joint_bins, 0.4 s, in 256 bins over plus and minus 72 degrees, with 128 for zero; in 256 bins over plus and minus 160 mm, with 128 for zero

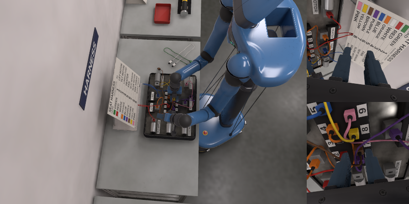R joints -44 14 97 10 -100 -40, 396 139 176, 1 24 -97, -100 6 0, 29. L joints 37 7 128 46 -108 -106, 482 333 352, 62 -38 -68, 76 8 65, 28. Torso joints 845. Base. Camera 442 952 1986, 5 -40 -91, -100 -3 -4

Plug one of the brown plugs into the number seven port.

127 128 119 127 137 128 78 128 128 128 128 128 128 75 128 128 128 128
